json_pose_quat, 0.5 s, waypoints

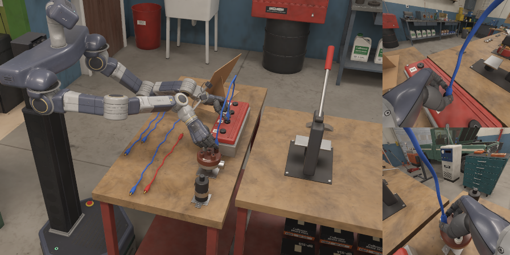R 730 -17 132, 59 26 -77, 42 -91 1, 3, tips 18 35 124, 16 60 125, 7 45 63, -10 43 56, -22 42 51. L 723 239 123, 60 -29 -75, -43 -90 0, 3, tips 17 -34 124, 16 -59 125, 7 -45 62, -10 -44 56, -22 -42 51. Base. Camera 1039 -1425 1137, -24 81 -54, 96 29 1
{"right": {"position": [0.730, -0.017, 0.132], "rotation": [0.068, -0.918, -0.203, -0.334], "gripper": 0.003, "thumb": [0.018, 0.035, 0.124], "index": [0.016, 0.060, 0.125], "middle": [0.007, 0.045, 0.063], "ring": [-0.010, 0.043, 0.056], "little": [-0.022, 0.042, 0.051]}, "left": {"position": [0.723, 0.239, 0.123], "rotation": [0.078, 0.912, -0.206, 0.347], "gripper": 0.003, "thumb": [0.017, -0.034, 0.124], "index": [0.016, -0.059, 0.125], "middle": [0.007, -0.045, 0.062], "ring": [-0.010, -0.044, 0.056], "little": [-0.022, -0.042, 0.051]}, "base": [0.000, 0.000, 0.000]}

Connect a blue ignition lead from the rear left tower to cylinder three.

{"right": {"position": [0.730, -0.016, 0.111], "rotation": [0.072, -0.922, -0.201, -0.324], "gripper": 0.000, "thumb": [0.019, 0.065, 0.111], "index": [0.022, 0.031, 0.111], "middle": [0.007, 0.044, 0.063], "ring": [-0.010, 0.042, 0.056]}, "left": {"position": [0.724, 0.238, 0.103], "rotation": [0.081, 0.915, -0.204, 0.339], "gripper": 0.000, "thumb": [0.019, -0.064, 0.111], "index": [0.021, -0.030, 0.112], "ring": [-0.010, -0.043, 0.055]}}
